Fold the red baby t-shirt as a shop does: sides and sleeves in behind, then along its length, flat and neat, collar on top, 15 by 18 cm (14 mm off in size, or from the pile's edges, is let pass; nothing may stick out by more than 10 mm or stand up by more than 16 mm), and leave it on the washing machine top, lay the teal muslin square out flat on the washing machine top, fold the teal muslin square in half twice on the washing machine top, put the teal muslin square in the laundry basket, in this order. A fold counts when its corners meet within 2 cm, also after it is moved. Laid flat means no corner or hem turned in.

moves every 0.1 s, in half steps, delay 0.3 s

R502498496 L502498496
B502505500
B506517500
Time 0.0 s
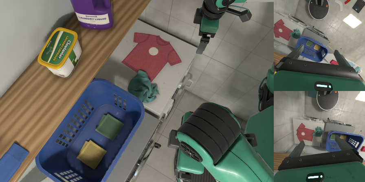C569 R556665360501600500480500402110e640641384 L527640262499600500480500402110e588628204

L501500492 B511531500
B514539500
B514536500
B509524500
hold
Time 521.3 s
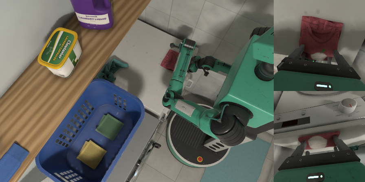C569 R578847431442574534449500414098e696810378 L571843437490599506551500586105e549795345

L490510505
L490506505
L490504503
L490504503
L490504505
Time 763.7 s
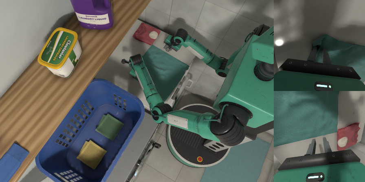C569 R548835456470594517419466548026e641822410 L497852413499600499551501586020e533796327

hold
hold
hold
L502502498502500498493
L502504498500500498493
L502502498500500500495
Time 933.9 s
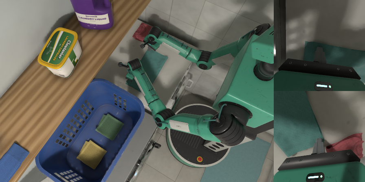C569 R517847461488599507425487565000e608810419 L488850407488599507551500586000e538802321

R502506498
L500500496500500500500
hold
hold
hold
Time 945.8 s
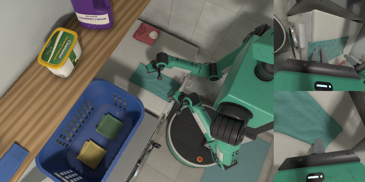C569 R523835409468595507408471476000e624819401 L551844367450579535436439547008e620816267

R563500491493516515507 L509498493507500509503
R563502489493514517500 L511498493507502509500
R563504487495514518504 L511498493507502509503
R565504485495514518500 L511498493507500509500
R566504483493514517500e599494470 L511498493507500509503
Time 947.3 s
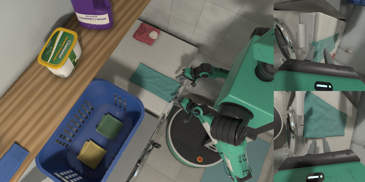C569 R567839399434574510428433518022e694811376 L557843361435559548451419533032e632805251

R528516476500504522500 L507512493513498515500
R526516476500502522507 L507514493513498515507
R520516480500502522500 L504514494511498513500
R511518487498502520500 L504518496509500511500
R500518494499502514500 L500520500505500506500e532490529
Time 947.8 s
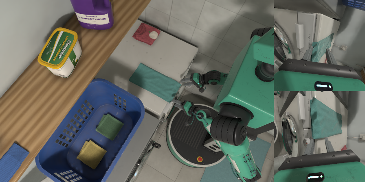C569 R575842393421561513443421523044e709800370 L558845359428545553462411524054e642800252

R490520499500502506504 L494520505502500504500e512502523
R482520504 L485520509e495512518
R477518508 L481520510500500500503e487516515
R484512505 L485512509
hold
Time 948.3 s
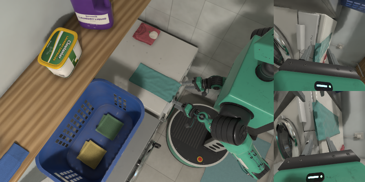C569 R574847391416552514452416524048e710799369 L558850360425538554467408520054e648799258

hold
R500498500
hold
hold
hold
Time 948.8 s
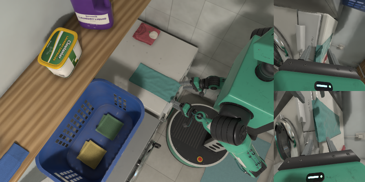C569 R572849392416552514452416524048e708800369 L556852361425538554467408520057e647800259

hold
R500500500 L498500500
R500502502
hold
R498500500
hold
L500500500
R498504500502500502500 L496502502
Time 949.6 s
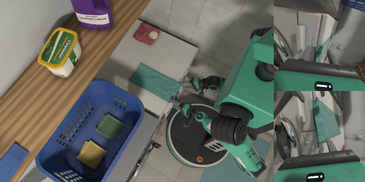C569 R572849392416552514452416524048e708801370 L556852361425539554467408520057e647800259

R494510501 L490504505502500502500
R490514503 L481504508
R484510505 L479502512502500500500
R479508506500502500500 L479500512
R475504508 L479500512
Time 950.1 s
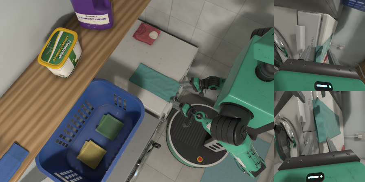C569 R571850392415551514453415523048e707801370 L554852362425537555468407519057e645801261

R475502506500500500497 L479500510
R477500506500500500497 L483500511
R482500504 L487500507
hold
hold
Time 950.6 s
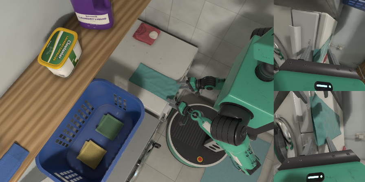C569 R566852394415551515453415523045e701805370 L549853365425537555468407519057e641805263

L500498500
hold
hold
hold
R500498502 L502498502500500500497
L503496506
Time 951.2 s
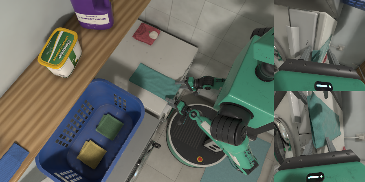C569 R564852394415551515453415524045e700806370 L548853365425537555468407519057e640806263

R502496502498500500500 L505492506500500502496
R502496500498498500495 L506492504500500502490
R504496498e507500511 L508492501500500500500
R506496497500500500494e508496505 L510492497500500500494
R506494495 L512492495
R506492495500500500497 L510494495500500500495
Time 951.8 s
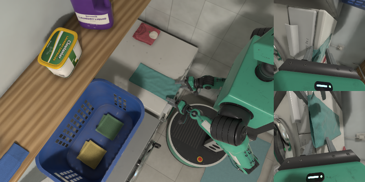C569 R564851395415551514453415524040e701806372 L549852366425537555468407519044e641805263

R504494496 L506494497
R504494498500500500497 L504492496
hold
hold
hold
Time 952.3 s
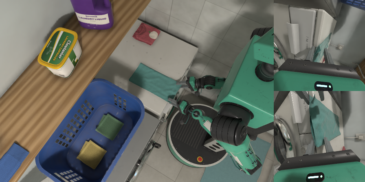C569 R566850394415551514453415524030e703805371 L551850365425537555468407519033e643803262

R498500502500500500497 L496500504500500498497
R496500502502500500504 L493500507500500498493
R496500502 L491500507
R496500502500502500496 L492500503500500500494
L496500500
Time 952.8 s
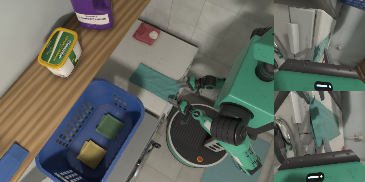C569 R566850394415551514453415524024e702805371 L551849366425538555468407519026e642804262

R500498500500500500495 L500502498500500500495
R502498498
R502496500500500500494 L502500498500500500495
R502498498 L500500496
R500496500500500500497 L499500494500500500497
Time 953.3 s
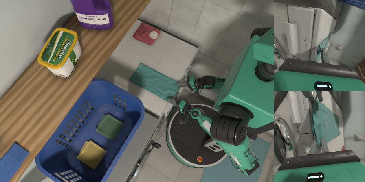C569 R565850394415551515453415524015e702805370 L550850366425538555468407519015e642805262

R502498498 L499502494
R502500498500500500504 L499502494500500500497
hold
L500498498500500500504
R500500500500500500495 L500498500500500500495
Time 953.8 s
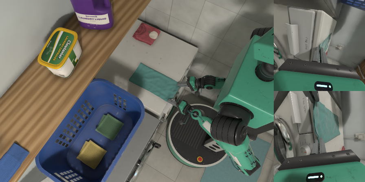C569 R566849393415551515453415524004e703804370 L550850365425538555467407519003e642804262

L500500500
R502500500
hold
hold
hold
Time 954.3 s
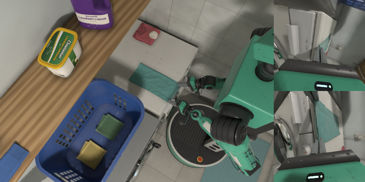C569 R566849393415551515453415524003e703804370 L550850365425538555467407519003e642804261

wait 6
R496494502 L496492500500502498500
R492486505 L492484503500504496500e470510475
R487480509500498496500 L488478505499504492500e454516472
R485478509499496492500 L485478507495502490500
R485478511499496490500 L485478509493500489500
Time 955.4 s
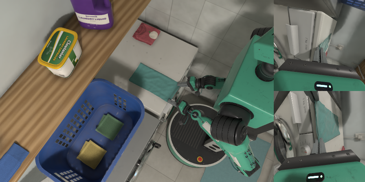C569 R565848394416552514453415524003e702804370 L549848365427539556466408520003e639805259

R483476511499498488500 L485478509493500489500
R483474511497498486500 L483474509493500489500
R481474512497496484500 L481474508493500487500
R479474514497496484500 L479472510493500487500
R479472514497496484500 L479472512491500487500
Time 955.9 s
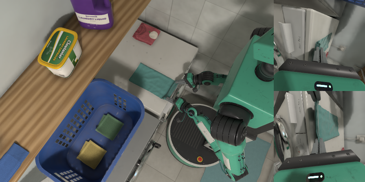C569 R561842396421561511443421524003e697809374 L545842367432549554457413525003e625810254

R479470514497496484500e448528526 L477470512491498485500
R479468514497496484500e444528527 L477468512491498485500
R477468516497496486500e438524523 L477466514491500483500
R477466516497496486500 L475466514489500483500
R475464516497496486500 L475466514489498483500
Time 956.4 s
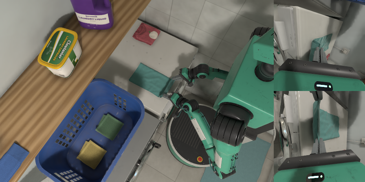C569 R555835399429570506432430524003e684816380 L540836370439560551448421531003e612816259

R475464516497496486500 L473464514489498483500
R474464518497496488500 L473464514490498481500
R474464518495496488500 L473464516488500481500
R472468520495496486500 L471468516488500481500e453512578
R470470520497494486500 L469470515487498483500
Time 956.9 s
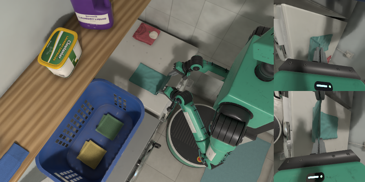C569 R549826404438579501424439523003e666821385 L533827374449574545436433538003e599821273

R470472522497496488500 L468472517489498485500
R468472521497496488500 L466472519491498485500
R466476523497496488500 L464476519493500487500
R464480525497496488500 L460478519495500490500
R464488525497498488500e431492532 L460488521493498491500
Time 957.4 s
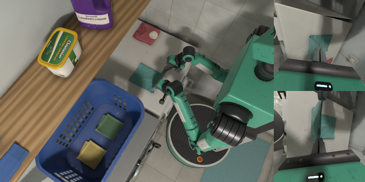C569 R540818409448585496416450521003e645822391 L525819380462585537426448544003e586823292

R464496523495500488500e439490531 L462498519493498489500
R466508523493500487500 L464510519493498489500
R468518523493500487500 L464518519493498489500
R470526522495500490500 L464524517493498489500
R470528522495502490500 L467528515493500489500e473488532
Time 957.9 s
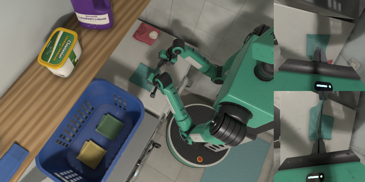C569 R529817415459591489410462521003e627820398 L514818386472591531421460547003e575820305

R472528520493502487500 L467528513493500489500
R474526520493504487500 L469526513491498489500
R476526520493504487500 L469526513491498489500
R476526520493504489500 L471526514493498489500
R478526518495504490500 L473526512493498489500
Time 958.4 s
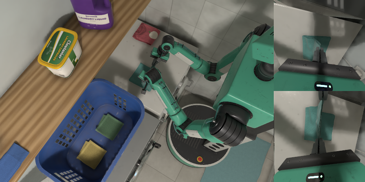C569 R521824420468593484407473524003e617817402 L506825391482595525418472549003e568817313

R481526516495504490500 L475526510493498489500
R481526516495504490500 L477526508493498489500
R483526517495504490500 L477526508493500491500
R485524515495504490500 L477524508493500493500
R487524513495504492500 L479524506495498494500
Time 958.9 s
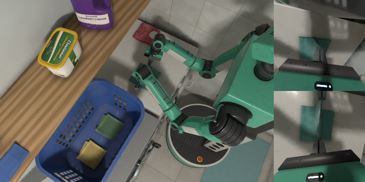C569 R514831424477595479406484528003e609813405 L499831395493598520415484550003e561814319

R487522513497502492500 L482522504495498494500
R489522511497502492500 L484522503495498494500
R489520511497504494500 L486520503495498494500
R493520509499504494500 L488520501494498496500
R497512508 L490512499496500498500
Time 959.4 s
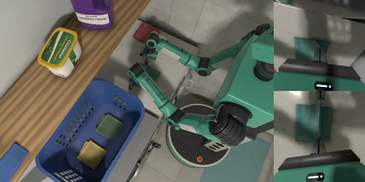C569 R510836426484595474405492530003e603810408 L495837398499599516414491551003e555810323

R502504504500500498500
hold
hold
hold
R502506504500502498500 L496506498496498500500
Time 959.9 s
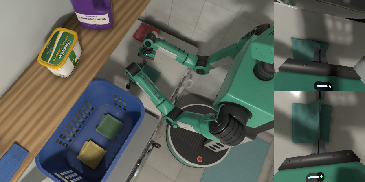C569 R508838427486595473405495532003e601808409 L493839399502599514414495552003e553809325

R499508508498504496500 L494510500494498496500
R499510510497504492500 L492512503495498494500
R499510510497504490500 L490512505495498494500
R497512510497506490500 L488514505493498493500
R497514510497506490500 L490516505493498491500
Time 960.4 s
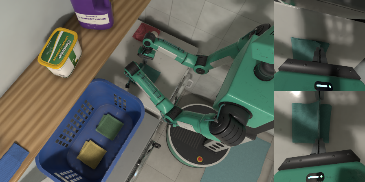C569 R508840428488595471406498533003e599807410 L493840400506599512414499551003e552807327

R497514510497506490500 L490516505493498491500
R497514510495506490500 L490518505493500491500
R497516508495506490500 L490518503491500491500
R497514508495506490500 L490518501493498491500
R500514506497506490500 L492516499493498491500
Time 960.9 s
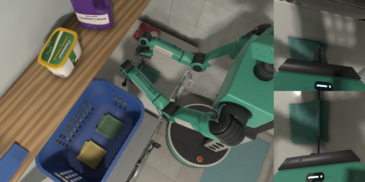C569 R506843430496594467408510538003e594803413 L490844403515599506415510551003e546802332

R500512504497504490500 L492516499495498494500
R500512504497504492500 L494514498495500494500
R500510506497504494500 L496512498494500496500
L496508496496498498500
hold
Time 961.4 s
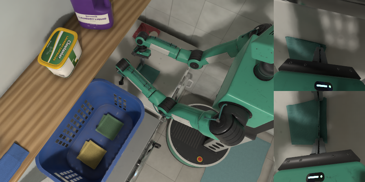C569 R504846431503593463410519540003e589799415 L488848404522597501415519550003e541796336

hold
L500502494
L500502494498500502500
hold
R504502502502500498510 L498504496498500502510
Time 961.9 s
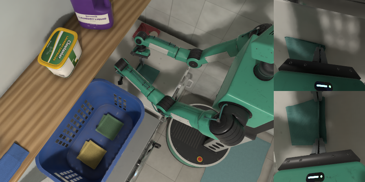C569 R504847431503592462411520541003e589798416 L488848404524597500416521549003e540795337

R502502504502500498506 L496504498498500502506
R498500504502500500513 L494502500500500502510
R492500503500500500500 L494500503
R492500503500500498513 L492498505500500500510
R492498505 L489496507
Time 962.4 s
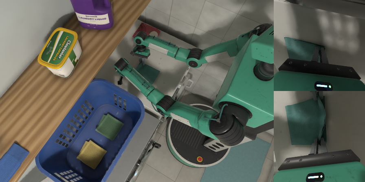C569 R504847432504593463411520541015e588798416 L487849404523597500416520550019e540794337

R489494507500500500504 L489494507500500500504
R492490505502500504500 L492492505502500504500
R494488503503498506500 L494488503501500506500
R496484502505496508500 L498484500503500508500
R496480502505496508500 L498480500505500508500
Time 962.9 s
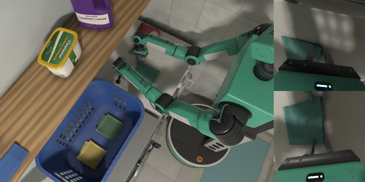C569 R501846434504593463411521541032e585795418 L484848406523597500416520550033e537791339

R500480500505496508500 L500480500505500508500
R500480498503496508500 L500480498505500506500
R502482498503496506500 L502480498503502506500
R502480500503496506500 L502480498503500506500
R502482500503498506500 L502482500503500506500
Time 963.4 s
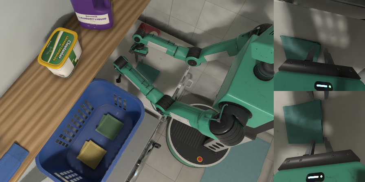C569 R500842434498594467408512538032e587797417 L483844406516599504414512550033e539794337

R502484498503498506500 L502484498503500506500
R502484498504498504500 L500484498503500506500
R500484498504498504500 L500486498503500506500e506502502
R500486498502498504500 L502488498e506500504
R502490498502498504500 L504490500502500502500
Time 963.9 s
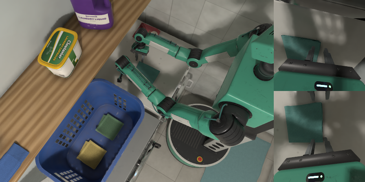C569 R500837435494595470407506536032e589799416 L483839406510599507414505551033e541797335

R502494500 L502492500
hold
hold
hold
hold
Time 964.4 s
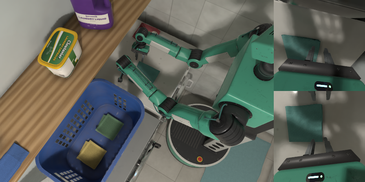C569 R499836435492595471407503535032e589799416 L483838407508599508414503551033e542797335

R502496498
R504496498 L504496496
R504496496
hold
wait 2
R506498499500500500503 L515490491503500506500
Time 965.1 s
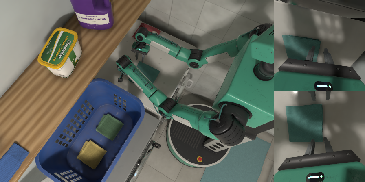C569 R500836434492595471407503535032e590799415 L483838406508599508414503551033e543798335

R510498497502500500507 L530482482505500510503
R514500495502502500500 L540478475507500513500
R515498493502502500504 L545476472509500515503
R512500495502504500500 L549476470511500515500
R512500495504504500505 L551478468511500515500
R515502493504502498500 L553482466511500517500
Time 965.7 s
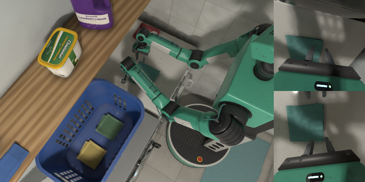C569 R502836434492596472407503536043e592801414 L490834402499599513414492551039e551806328

R517500493504502498504 L557486463510500521505
R516500495 L561488461512502523500e567538439
R517500493502504500505 L562490459514500523503e572536436
R514500495502504500500 L562492455514500525500e572530426
R515502493504502498505 L564494453514500525500e573524418
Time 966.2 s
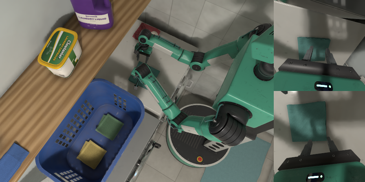C569 R505836433492596475408502539052e595804412 L503829394484596523417474549044e567817314

R514502495504502498500 L564494453514500527500e576518412
R515502493504504500505 L566496453514500527505e578510408
R514500495 L568498451514500527500
R517500493502502500504 L568502451514500525500
R516500495502504498500 L566508451514500525500
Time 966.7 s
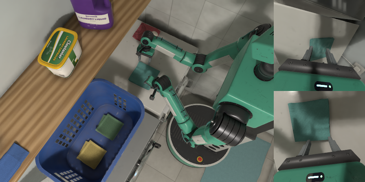C569 R509837431492597478409502541067e598806410 L519828382462586535426450544052e587823291

R514500495504504498505 L564512453514500527504
R514502495 L564518455514500525500
R516502495502502500504e514508501 L564522455514500525500
R516500495502504500500 L560522459514498525500
R514500495504504498504 L557524465514500523500
